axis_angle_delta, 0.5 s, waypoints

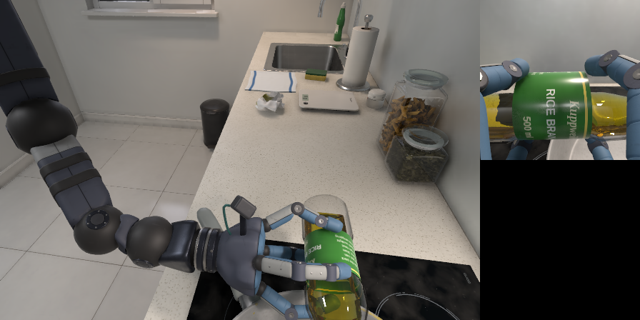R 484 -368 153, 95 -31 0, -22 -67 -70, 83, tips 0 -51 146, 48 -6 146, -4 48 146, -48 4 146. Base. Camera 338 -560 488, 11 79 -60, 99 -15 -1

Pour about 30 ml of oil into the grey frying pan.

position: 0.0 0.0 0.4; rotation: 0.98 -0.20 0.02 1.9; gripper: 6.9; thumb: 0.0 0.9 -0.2; index: -2.0 0.5 -0.4; middle: 0.4 -2.0 -0.4; ring: 1.9 -0.4 -0.4
base: 0.0 0.0 0.0
